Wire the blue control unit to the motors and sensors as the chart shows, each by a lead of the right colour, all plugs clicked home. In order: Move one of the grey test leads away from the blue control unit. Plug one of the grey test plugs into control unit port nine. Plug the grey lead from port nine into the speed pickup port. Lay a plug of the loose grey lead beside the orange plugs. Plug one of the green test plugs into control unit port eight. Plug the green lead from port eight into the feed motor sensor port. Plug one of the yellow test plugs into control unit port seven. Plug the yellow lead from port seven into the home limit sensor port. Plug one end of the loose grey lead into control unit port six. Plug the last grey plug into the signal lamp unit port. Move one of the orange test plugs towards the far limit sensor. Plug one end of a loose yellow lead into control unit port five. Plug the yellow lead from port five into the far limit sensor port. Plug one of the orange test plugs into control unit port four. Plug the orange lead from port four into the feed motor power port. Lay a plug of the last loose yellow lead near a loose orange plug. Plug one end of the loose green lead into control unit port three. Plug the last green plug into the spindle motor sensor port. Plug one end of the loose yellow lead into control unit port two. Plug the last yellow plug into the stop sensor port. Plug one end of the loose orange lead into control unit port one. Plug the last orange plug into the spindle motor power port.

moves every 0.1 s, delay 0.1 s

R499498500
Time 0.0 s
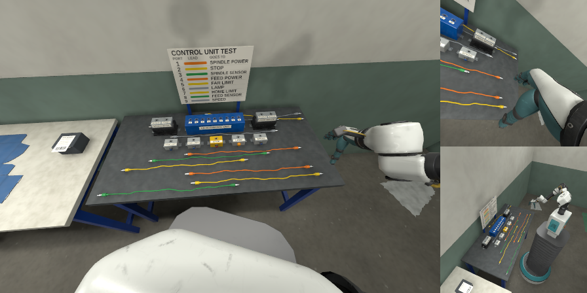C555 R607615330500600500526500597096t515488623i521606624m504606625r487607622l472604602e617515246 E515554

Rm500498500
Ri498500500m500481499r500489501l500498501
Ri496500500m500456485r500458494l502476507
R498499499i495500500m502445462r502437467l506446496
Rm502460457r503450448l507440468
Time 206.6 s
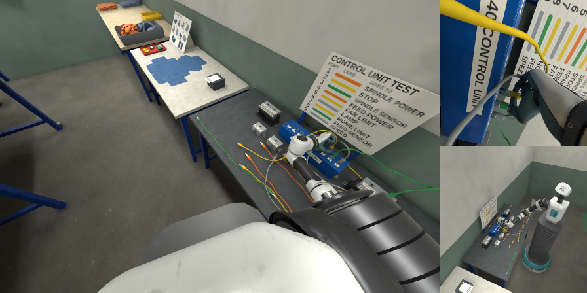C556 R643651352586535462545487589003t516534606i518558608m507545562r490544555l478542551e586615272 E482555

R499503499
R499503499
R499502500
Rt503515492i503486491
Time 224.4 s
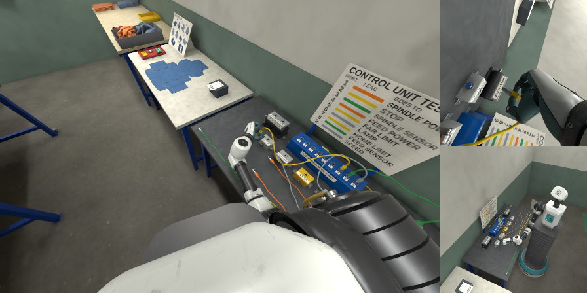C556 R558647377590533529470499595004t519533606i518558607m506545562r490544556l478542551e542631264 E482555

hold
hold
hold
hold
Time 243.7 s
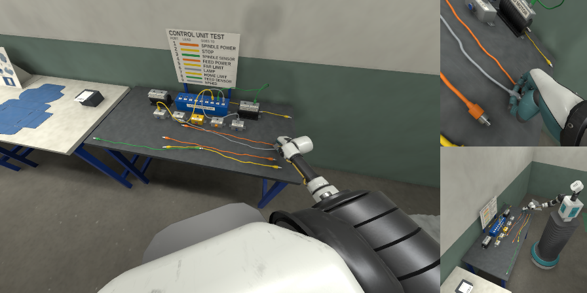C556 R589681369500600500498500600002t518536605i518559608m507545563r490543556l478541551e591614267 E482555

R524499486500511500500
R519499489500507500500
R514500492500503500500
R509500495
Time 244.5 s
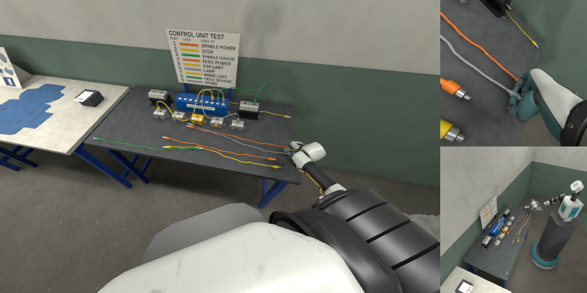C556 R603682362501600500515500599002t518536605i518559608m507545563r490543556l478541551e599608261 E482555

R499498500
Rt502517490i504481489
Rt501506497i501493497
Rt500499500i500501500
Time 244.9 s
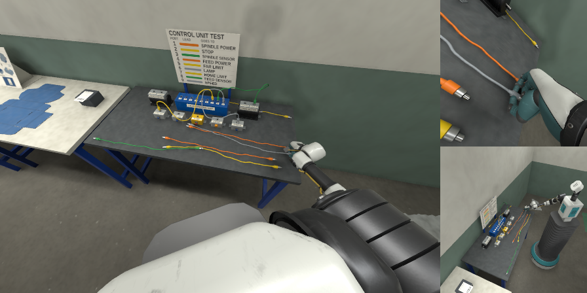C556 R603682362501600500515500599002t518535606i518559608m507545563r490543556l478541551e599608261 E482555

Rt500497501i500503500
Rt500495501i500504499
Rt499491499i499508499m500499505r500498504l500500503
Rt499493500m500499506l500499503
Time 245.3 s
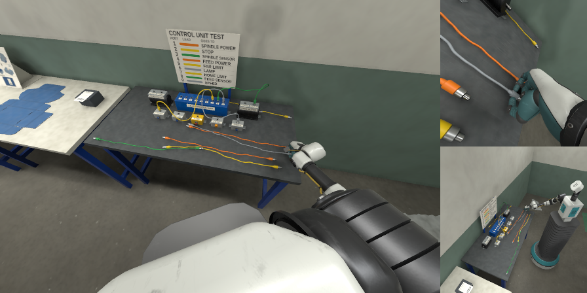C556 R603682362501600500515500599009t518531607i518563608m507545563r490543556l478541551e599608261 E482555

Ri499504500m500500506r500498507l501498506
R499497500m500500506
R499491500m500499505r500500504l500500503
R499485500r500500502l500500502
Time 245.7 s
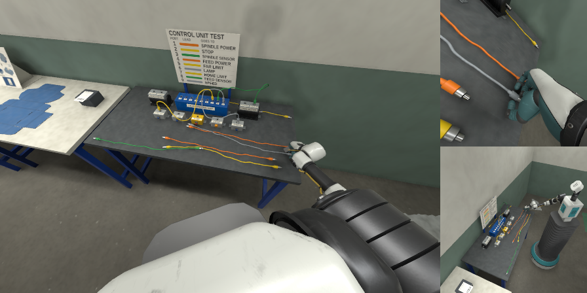C556 R603681362501600500515500599017t517525606i517569608m507544572r490540563l479539557e600607261 E482555

R499479500r500500502
R499476499r500500502
R499477499l500500501
R499481500
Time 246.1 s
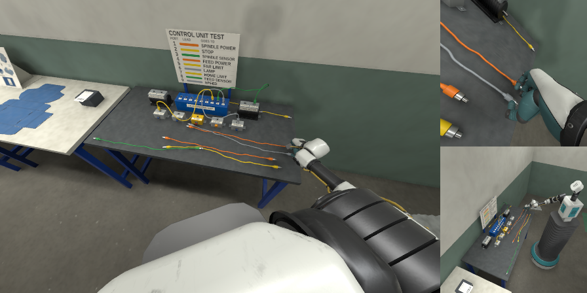C556 R603673362501600500515500599016t517525606i517569608m507543574r490541566l478539559e607599260 E482555

R498488500
hold
hold
hold
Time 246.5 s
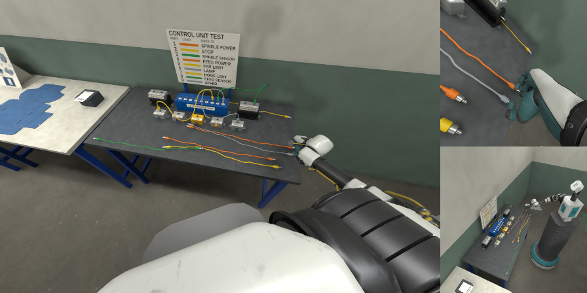C556 R602669362501600500515500599016t517525606i517569608m507543574r490541566l478539559e609596261 E482555

R501498498497497498500t500502500i500498500
R502498495495494494500t501506498i501495498m500500499r500500498l501500498
R503497493493491491500t500503499i500498499m499500500r500499500l501500500
R504497491491489489500t501506498i501495498m500500498r500500498l501500498
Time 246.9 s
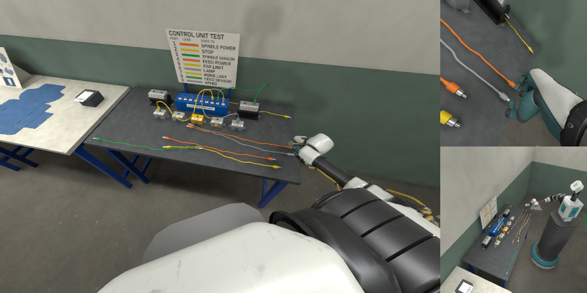C556 R604669360508600494507505600011t517529605i518565606m506543573r490540565l479539558e609595262 E482555

R504497490490487489500t500498501i500502501m500500501r500500501l500500501
R504498489490487490500
R504498489490487490500
R504497489490487490500
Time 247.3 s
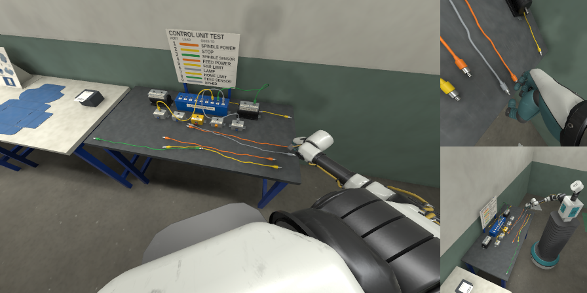C556 R607669355525595483490520597013t517527606i518567607m506543574r490540566l479539559e610594263 E482555

R504498490490487491500
R505498490489487491500
R504498490489487492500
R504498489489486493500
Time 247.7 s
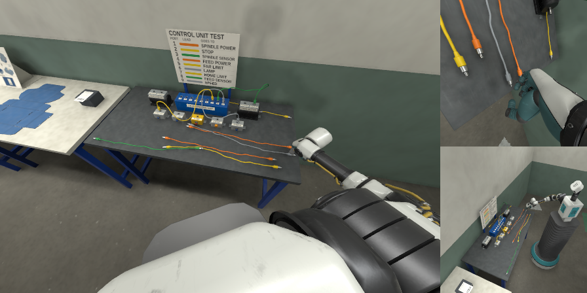C556 R610668350541588475476537590013t517527606i518567607m506543574r490540566l479539559e609595264 E482555

R504498489489485494500
R505498489489485494500
R505498489489486494500
R504498489489486495500
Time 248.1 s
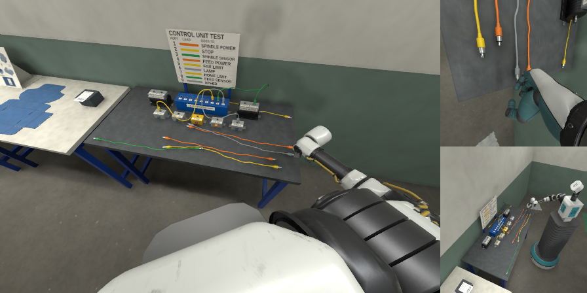C556 R612667346553580473463551577013t517527606i518567607m506543574r490540566l479539559e609595265 E482555

R504498489488486496500
R505498489488485496500
R505498489488485496500
R505498489489485497500
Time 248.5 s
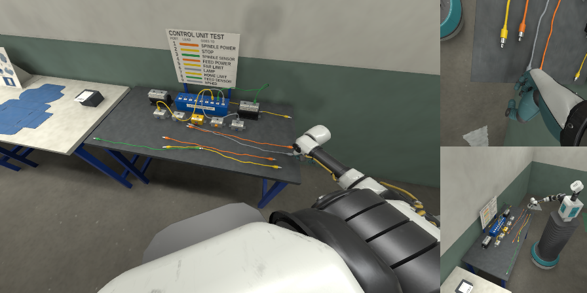C556 R615667341563572472451565558013t517527606i518567607m506543574r490540566l479539559e607597266 E482555

R505497489489485498500
R505497488488485499500
R505498488488485499500
R505498489489485499500
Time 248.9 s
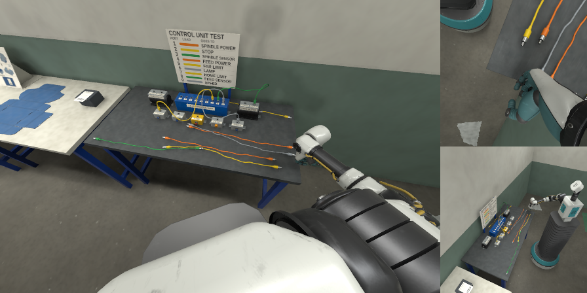C556 R618667337571566476443574534013t517527606i518567607m506543574r490540566l479539559e607597266 E482555

R505497489489485500500
R505497488488485501500
R506497488488485502500
R506497488488485502500
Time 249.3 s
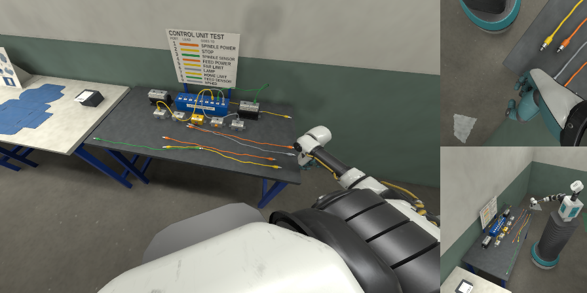C556 R621666332576563482437577504013t517527606i518567607m506543574r490540566l479539559e608596266 E482555

R506497489488485502500
R505497489489486503500
R505497489489486504500
R506496489489485504500
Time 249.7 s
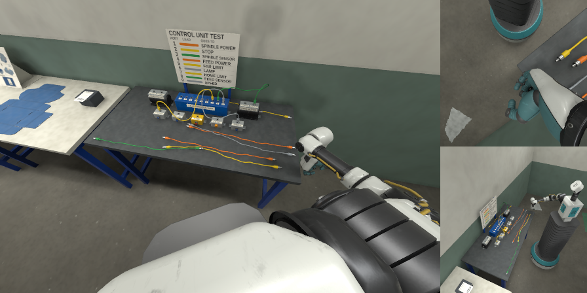C556 R623666328576564488435574481013t517527606i518567607m506543574r490540566l479539559e609595266 E482555

R506497489488485505500
R506497488488486505500
R506496489489486505500
R506496489489486506500
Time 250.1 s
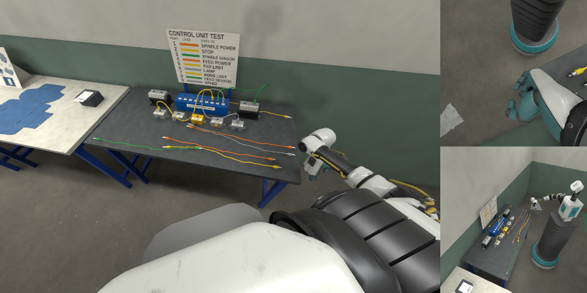C556 R626665322573568494438562453013t517527606i518567607m506543574r490540566l479539559e611591266 E482555

R506496489489486507500
R506496489489486507500
R507496489489487507500
R506496489489487508500
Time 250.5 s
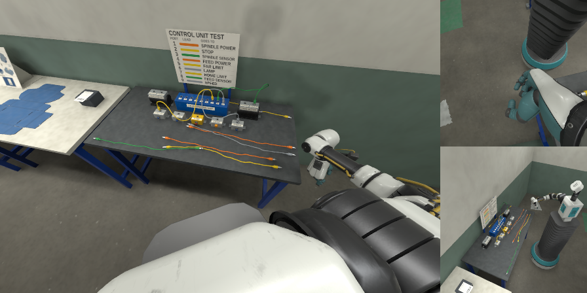C556 R629664318566575497444547432013t517527606i518567607m506543574r490540566l479539559e613588267 E482555

R507496489490487509500
R507496490490487509500
R506496490490487509500
R506496490490487510500
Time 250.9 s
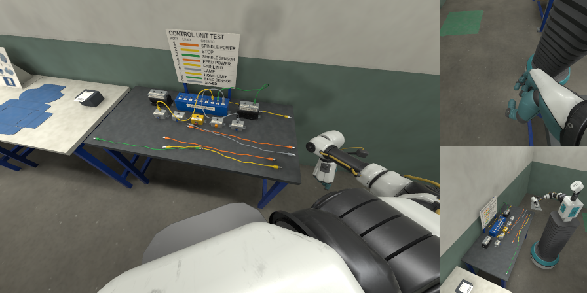C556 R631664314557582497452530418013t517527606i518567607m506543574r490540566l479539559e614585267 E482555

R507496490490488510500
R506496490490489510500
R505496492491490509500
R504496493493492507500
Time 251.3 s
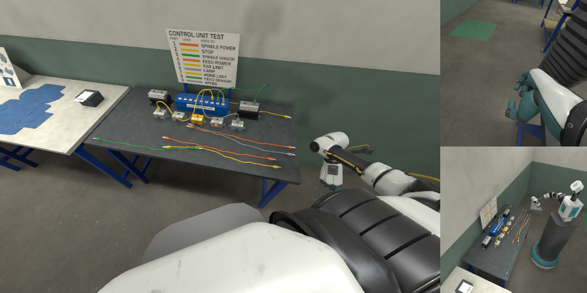C556 R634663310544590494466510406013t517527606i518567607m506543574r490540566l479539559e615583267 E482555

R502497496496495504500
hold
hold
hold
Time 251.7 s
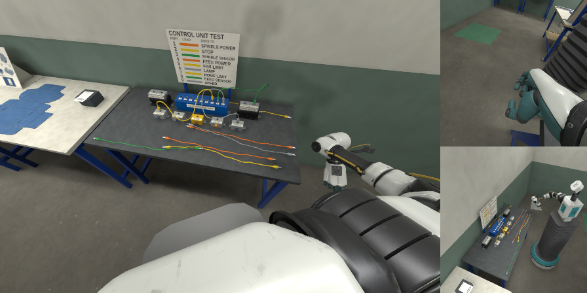C556 R635663309540591492470505405013t517527606i518567607m506543574r490540566l479539559e615583267 E482555

B503500505
B512501518
B524503535
B534504549
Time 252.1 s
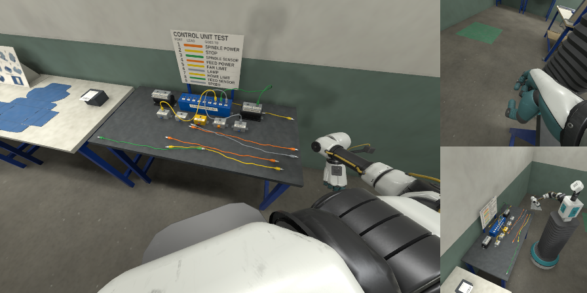C555 R634663310540591493470506405013t517527606i518567607m506543574r490540566l479539559e615583267 E481555

B541505559
B541505559
B535505552
B525503538
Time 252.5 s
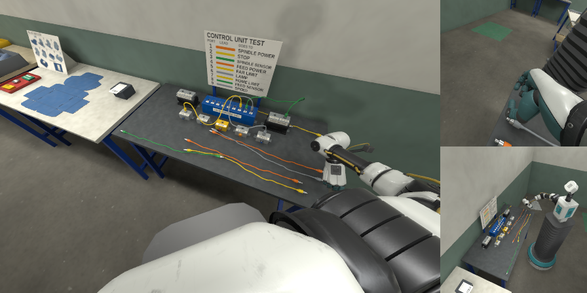C556 R634663308541591492470505405013t517527606i518567607m506543574r490540566l479539559e615583265 E482555

B513502521
hold
hold
hold
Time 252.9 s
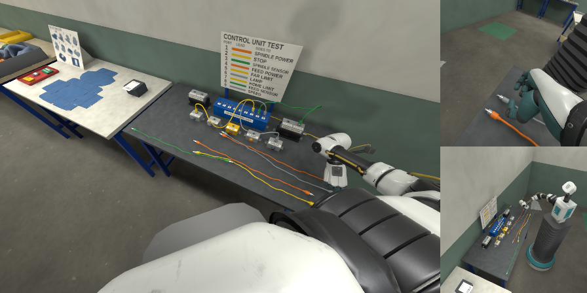C556 R635663308541591492470505405013t517527606i518567607m506543574r490540566l479539559e616582266 E482555

hold
hold
hold
hold
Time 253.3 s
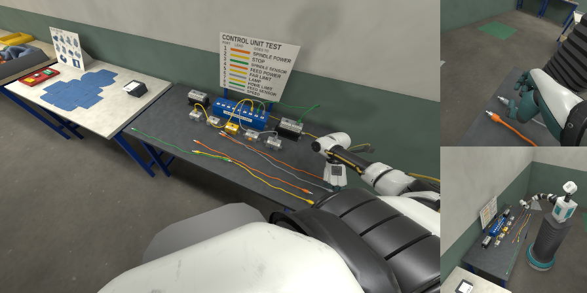C556 R635663309541591492470505405013t517527606i518567607m506543574r490540566l479539559e615583267 E482555

hold
R499509497
R499521497
R497525497
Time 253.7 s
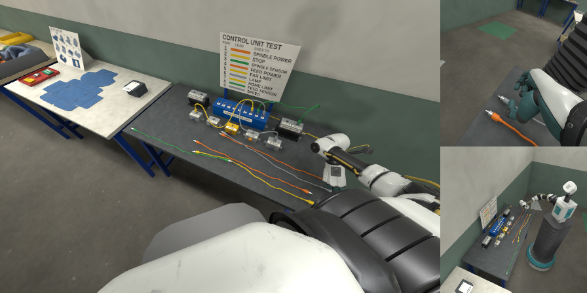C556 R635666308540591492470505405013t517527606i518567607m506543574r490540566l479539559e614586267 E482555

R497521499500500500500
R498512499
hold
hold
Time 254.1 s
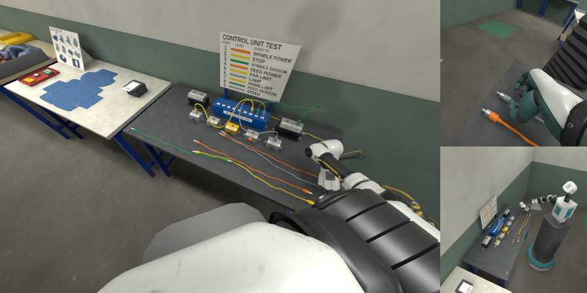C556 R634674308540591492470505405013t517527606i518567607m506543574r490540566l479539559e607598266 E482555

hold
hold
R504502500t500502500i500499500
R509507500500501500500t501506498i501495498m500500498r500500498l500500499
R508511499t500502499i500498499m500501500r499500500l500499500
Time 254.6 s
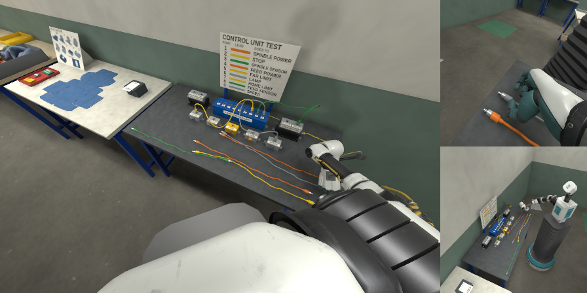C556 R636675308540591492470505405012t517528606i518567607m506543574r490540566l479539559e606598266 E482555

R504511499t501506498i501494498m500500498r500500498l500500498
R501510499t500499501i500499501m500500501r500500501l501500500
R499508500t500504499i500496499m500500498r500500498l501501499
R498506500t499496502i499503502m500500502r500500502l500500501
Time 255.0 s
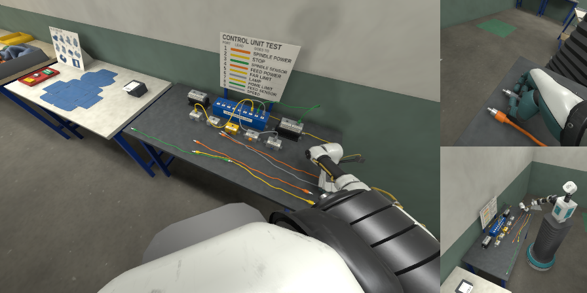C556 R638681308540591492469505405006t518532605i518562606m506543573r490540565l479539558e601604269 E482555

R499504500l500500501
R499502499t500496501
hold
hold
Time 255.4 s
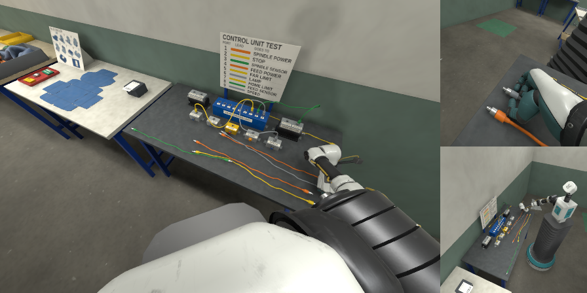C556 R638683308540591492469505405010t518529606i518564607m506543574r490540566l479539559e599605269 E482555

Rt500505500i500496501
hold
Ri500496500
Rt500499500i500499500
Rt501507496i502492496m500500498r500500498l500500499
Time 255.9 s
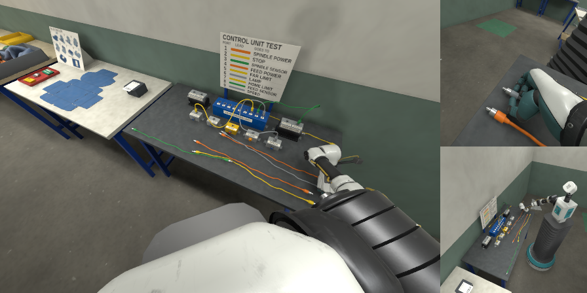C556 R638682308540591492469505405005t517532607i518561608m506543574r490540566l479539559e600605269 E482555

Rt502516490i503484490m500500497r500500497l500500497
Rt503522486i505479486m500500497r500500497
Rt502517491i502483490m500500497r500500497l501501497
Rt502514494i501484492m500500497r500500497
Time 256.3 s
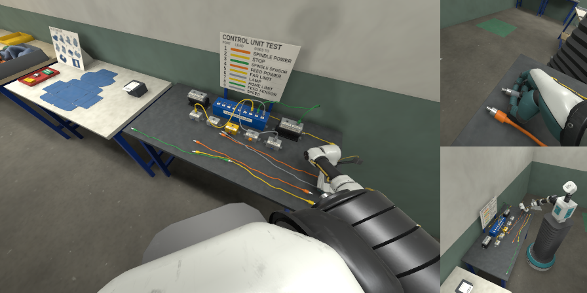C556 R638683308540591492469505405001t517535604i519559606m507543571r490540563l478539557e599605269 E482555

Rt502512495i502486493m500500497r500500497l501501498
Rt502508496i502490495m500500497r500500497l500500498
Rt502509496m500500497l500500498
Rm500500497r500501497l500500498
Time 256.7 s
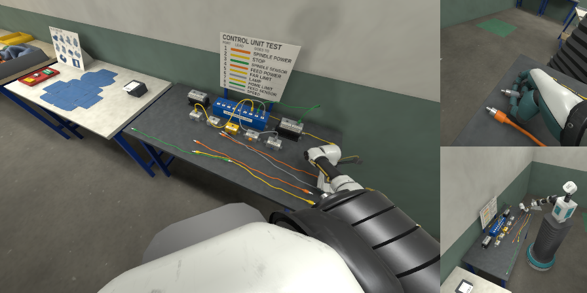C556 R638683308540591492469505405002t517534605i520559607m507544567r490540559l479540554e599605269 E482555

R499497500t502511495i500489494m500500497l500501498
R499495500t502510496i501490495
R499493500m500501498r499501499l500501499
R499492500
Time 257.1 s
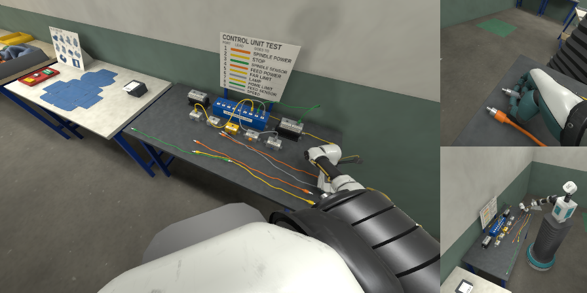C556 R638682308540591492469505405002t518534606i518559608m507544564r490541557l478541552e600605269 E482555

R498491499i502490494m500501499r500501499
R498490499
R499490500
R499491500
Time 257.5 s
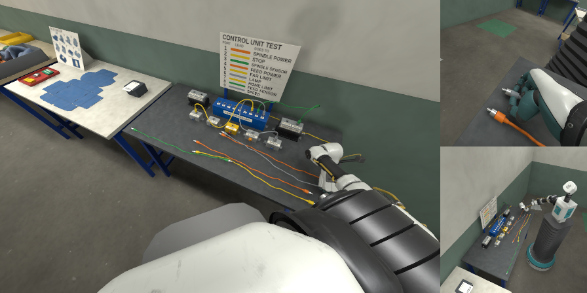C556 R638678308540591492469505405003t518534606i518559607m507545563r490542556l478542551e603602268 E482555

hold
hold
hold
R495494495
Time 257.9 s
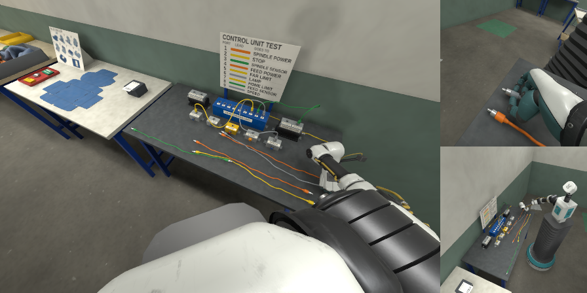C556 R638678308540591492469505405003t518534606i518559607m507545563r490542556l478542551e604601267 E482555

R491491489
R488488484
R485486481501500500500
R483484483501501500500t502512494i502488493r499501499
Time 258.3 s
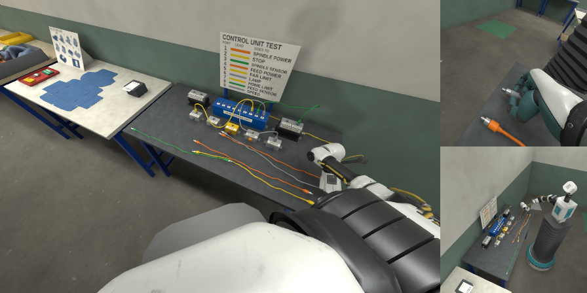C556 R633674302541591493470506405003t518534606i518559607m507545563r490542556l478542551e612590262 E482555

R483485489502502499500t502515492i503486491
R485485504506503497500t503517491i504484490
R486485519510505495500t503519489i504482488
R487485531513506493500t503521487i504480486
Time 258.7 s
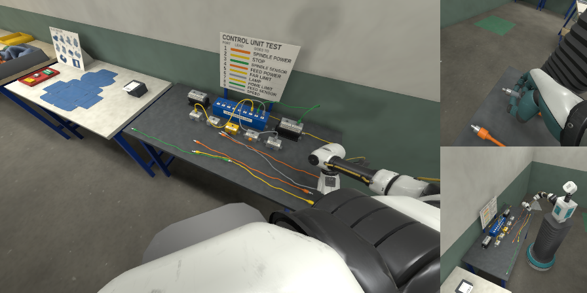C556 R628669302544590497467513406002t518535605i518559607m507545563r490543556l478542551e618578264 E482555

R488485537514507492500t503517491i504483489l500500499
R489484538515508493500t502512494i502487492m500501498r500501498l500501499
R489483538516508493500t502508497i502490495r500501499
R489482537516508493500i499490494m500500499
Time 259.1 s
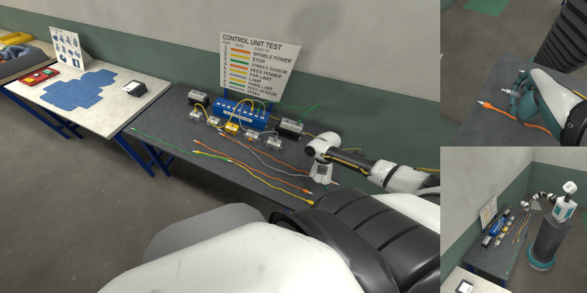C556 R623662319555583512459539417003t517535605i525558607m507546561r490543555l478543550e618576268 E482555

R488482536515509494500t503510495i496489493m500500501l500499500
R488480535515509495500t503509496i500490494
R487479535516509495500i501490494m500500501r500500501
R488478533516510495500
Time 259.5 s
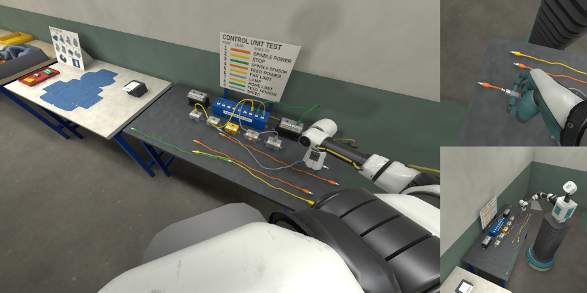C556 R619653335564574521453559434003t518534606i521559607m507546562r490543555l477542550e615581271 E482555

R488478532516510496500
R488476531516510496500
R488475530516510497500
R488475528515510498500
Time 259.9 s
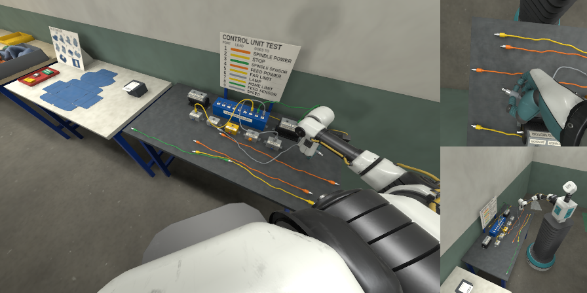C556 R615644348571565526448574457003t519534606i519559607m507545562r490543556l477542550e612586274 E482555

R488475528515510498500
R487474527515511498500
R488473525516511499500
R488472524516511500500
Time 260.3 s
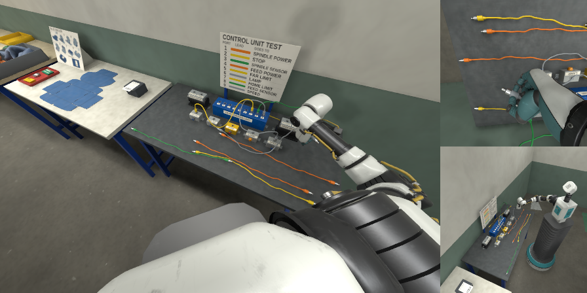C556 R611634359577558528445581480003t519534606i519559607m507545562r490543556l477542550e607592277 E482555

R489471523515511500500
R488471522515511500500
R489471521515511500500t502511495i502489494l501500501
R489470519516511501500t501510496i501490495
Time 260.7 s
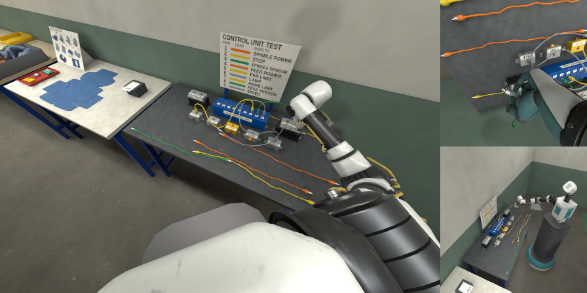C556 R607622368581552527444583507003t519534606i519559607m507545562r490543556l477542550e601596283 E482555

R489469518516511502500i501490494
R489469516515510503500
R490469515515510503500t502512494i503488493
R490469514515511503500t502515492i503486491
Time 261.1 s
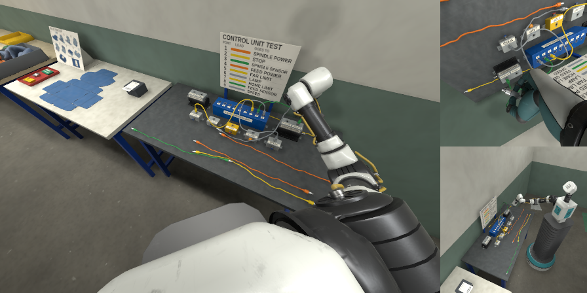C556 R603608377584549525445575538003t518534606i520559607m507545562r490543556l478542551e594599291 E482555

R490468514515511503500t503517491i503484489
R490467512515510504500t504519490i501481487
R490467510515510504500t505521488i504480486
R491467509515510505500t504522487
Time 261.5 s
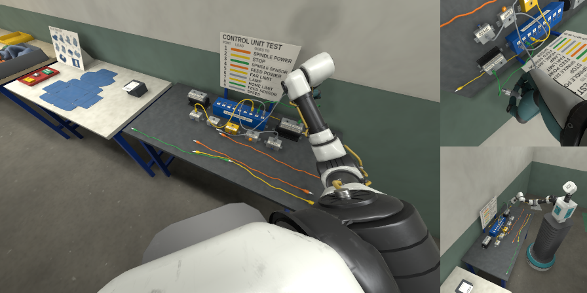C556 R600595382584549522449561561003t518535605i518558607m507545562r490543556l478542551e588600297 E482555

R491467508515510505500
R492466507515511505500i505480486
R492467505515510506500
R492467504515510506500
